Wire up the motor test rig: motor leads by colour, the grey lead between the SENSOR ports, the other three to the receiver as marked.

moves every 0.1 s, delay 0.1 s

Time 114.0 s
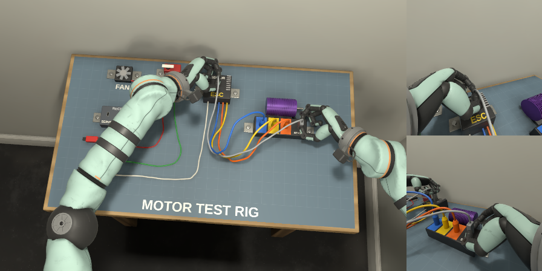C572 R551740334426566508503491600004t519527591i516548592m505538553e615708242 L506733359573568496493502400000t516467588i516455589m505462554e436710274

hold
Lt500492497i501508497
R498506500 L501506500t500491497
R498504500 L501503501i501509496
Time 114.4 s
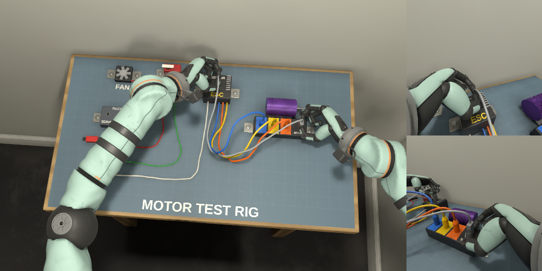C572 R551740334426566508503491600004t519527591i516548592m505538553e615708242 L506733359573568496493502400000t517467588i518456589m505462553e435710274

R498502500 L500500501t499492498i498507498
R497500500t499521488i504481487 L500499500t499493498i498506498
Rt500507497i501494497 Lt499498499i499500499m500500502
Rt500499500i500501500 Lt498507501i498491501m500500505
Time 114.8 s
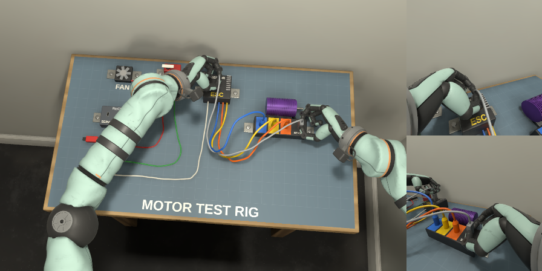C572 R551740334426566507503492600004t519526591i515548592m505538553e615708241 L507732360573568496493502400000t516467589i517456591m505462553e435709274

Rt500498500i500502500 L499500498t498513502i497485501m500501509
Rt500498500i500503500 Lt498515502i498485501
Rt500498500i500503500 Lt498514502
Rt499495500i499506500m500500502 Lt498511501i500497500m500500502
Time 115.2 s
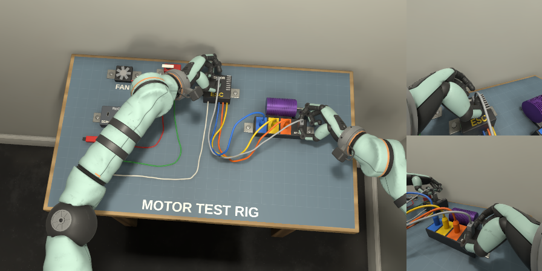C572 R551740335426566507502492600007t519524591i515550592m505538553e615707241 L507732360573568496493502400013t515478590i514442592m505464561e435709274

Rt497496500m500500505 Lt499503500
Rt496497499 Lt500498500
Rt497502500m500500505
R500498499t498499500i500504500m500500505 L497499498t500502500i499495500
